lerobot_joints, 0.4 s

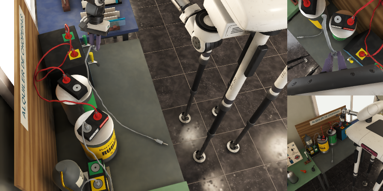R joints 75 105 -74 105 -65 84 153, 712 -97 397, 18 25 -95, 88 -47 4, 15. Torso joints 665. Base. Camera 708 740 1305, -13 -51 -85, -97 24 0
{"j1.pos": 74.7, "j2.pos": 105.3, "j3.pos": -73.9, "j4.pos": 105.2, "j5.pos": -64.7, "j6.pos": 83.9, "j7.pos": 152.5, "grip.pos": 14, "t1.pos": 665.5, "forward.pos": 0.0, "left.pos": 0.0, "turn_left.pos": 0.0}

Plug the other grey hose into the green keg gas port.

{"j1.pos": 66.3, "j2.pos": 100.1, "j3.pos": -75.0, "j4.pos": 101.3, "j5.pos": -67.1, "j6.pos": 68.5, "j7.pos": 161.1, "grip.pos": 0, "t1.pos": 665.4, "forward.pos": 0.0, "left.pos": 0.0, "turn_left.pos": 0.0}
